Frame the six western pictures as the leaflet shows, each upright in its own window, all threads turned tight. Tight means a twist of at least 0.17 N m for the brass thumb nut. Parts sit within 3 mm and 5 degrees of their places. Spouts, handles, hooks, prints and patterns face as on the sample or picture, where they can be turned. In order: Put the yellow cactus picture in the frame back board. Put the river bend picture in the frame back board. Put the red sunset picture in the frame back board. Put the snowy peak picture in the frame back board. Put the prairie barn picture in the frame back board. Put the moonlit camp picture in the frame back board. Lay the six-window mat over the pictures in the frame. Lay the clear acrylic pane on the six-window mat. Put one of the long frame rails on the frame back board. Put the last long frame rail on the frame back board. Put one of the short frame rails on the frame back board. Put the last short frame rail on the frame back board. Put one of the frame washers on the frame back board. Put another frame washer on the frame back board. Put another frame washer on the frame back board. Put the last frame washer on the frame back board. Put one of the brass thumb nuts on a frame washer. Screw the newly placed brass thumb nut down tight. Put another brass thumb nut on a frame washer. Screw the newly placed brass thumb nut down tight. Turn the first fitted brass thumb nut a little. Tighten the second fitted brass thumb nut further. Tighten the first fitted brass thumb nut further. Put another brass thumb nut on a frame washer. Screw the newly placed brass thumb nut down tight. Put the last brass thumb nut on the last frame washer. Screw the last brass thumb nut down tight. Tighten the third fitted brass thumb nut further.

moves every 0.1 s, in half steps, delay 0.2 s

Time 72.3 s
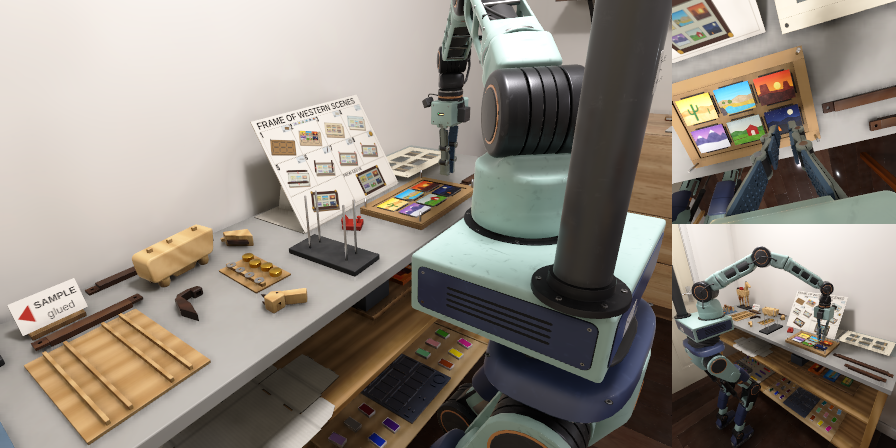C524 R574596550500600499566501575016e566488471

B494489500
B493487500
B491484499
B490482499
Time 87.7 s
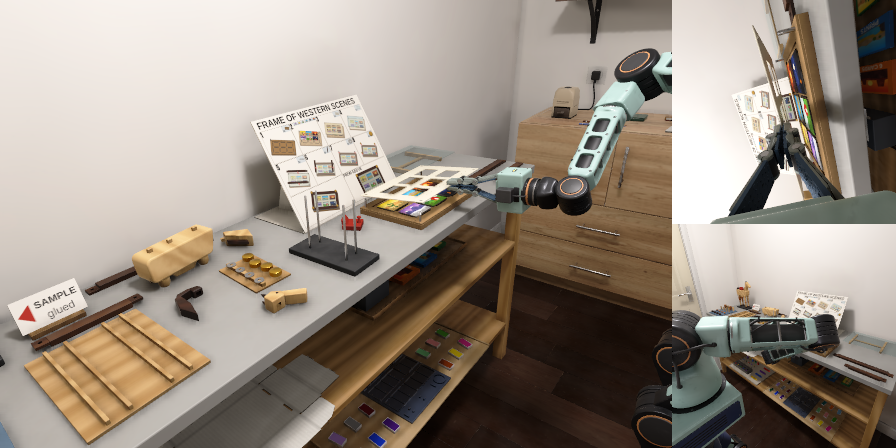C524 R573599523425509566507600493001e677539523

R500500500
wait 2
R498498502
R499498504
R499500504
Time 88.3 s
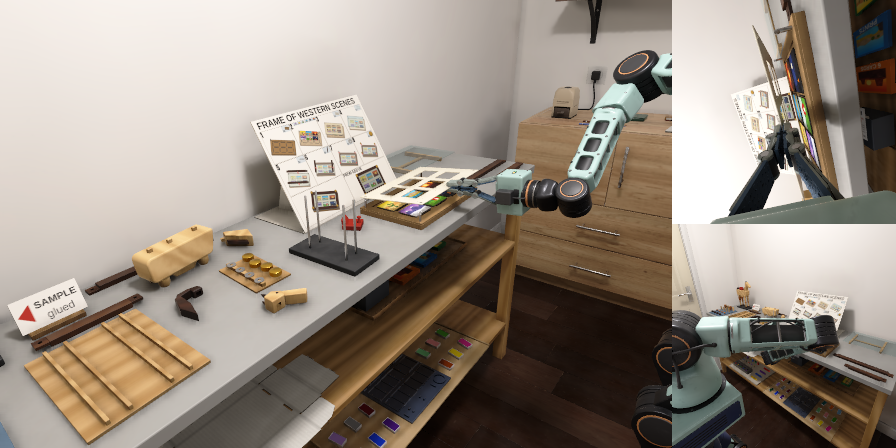C524 R573600523425509566507600493001e677539523

R500502502
R500504500
R500506500
R500506498
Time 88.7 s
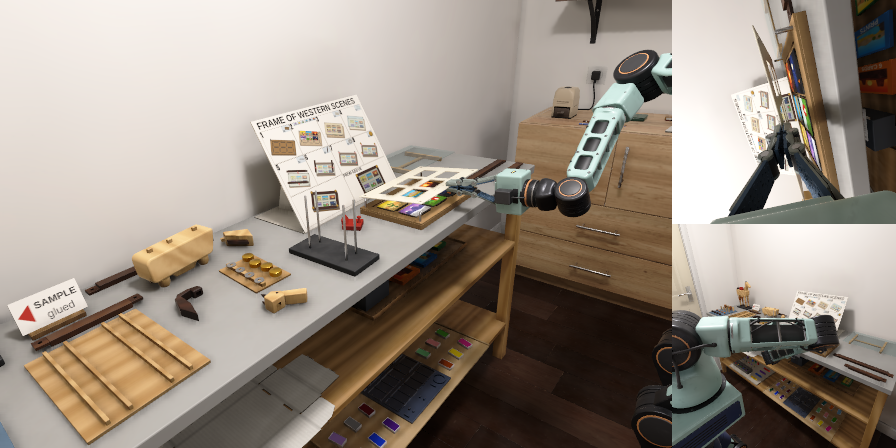C524 R572600524425509566507600493001e677539523

R500506498
R502504500
R502502502
R500500502
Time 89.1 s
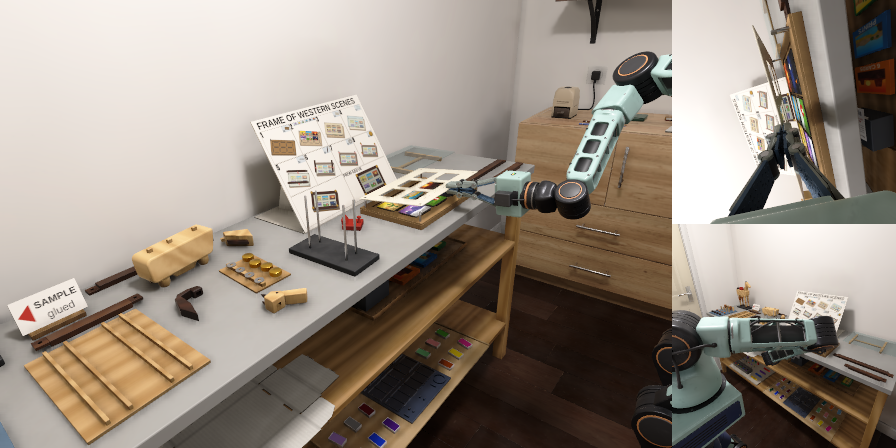C524 R572601523425509566507600493001e677540523

R496500503
R498500498
R499502496
R500506498
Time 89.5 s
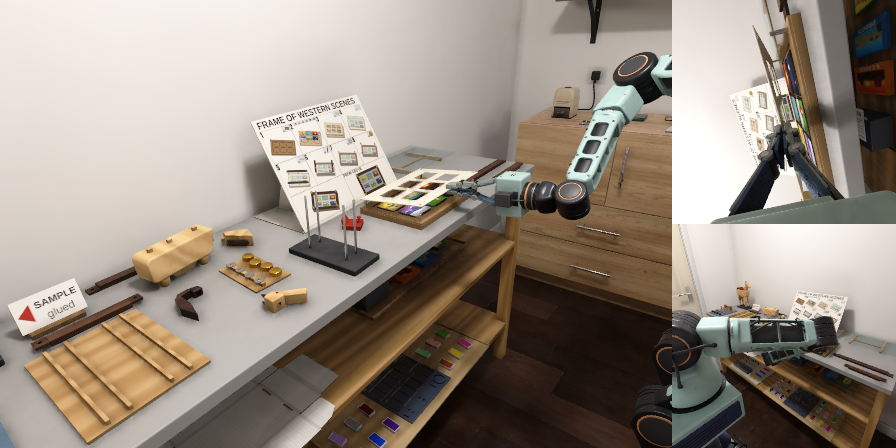C524 R572601524425509566507600493001e677540523

R500508502
R500510502
R500512500
R500514498
